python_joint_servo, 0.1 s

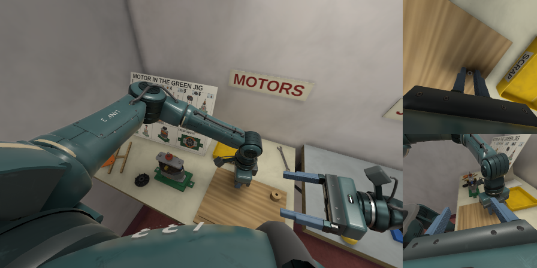R joints 53 69 -76 124 -39 34 -82, 340 -85 199, 1 95 -31, 100 -1 0, 92. L joints 81 15 -110 90 81 -69 2, 428 28 21, 0 1 -100, 97 25 0, 19. Torso joints 442. Base. Head 24 44. Camera 104 34 554, 66 29 -69, 41 -91 0
right.servo_j([0.925, 1.213, -1.330, 2.163, -0.685, 0.601, -1.426])
right.gripper.move(0.092)
left.servo_j([1.416, 0.269, -1.916, 1.565, 1.415, -1.196, 0.032])
left.gripper.move(0.019)
torso.move(0.442)
base.move(0.000, 0.000, 0.000)
head.move(0.421, 0.768)

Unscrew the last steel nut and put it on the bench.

left.servo_j([1.437, 0.279, -1.906, 1.589, 1.427, -1.211, -0.006])
left.gripper.move(0.024)
head.move(0.420, 0.766)
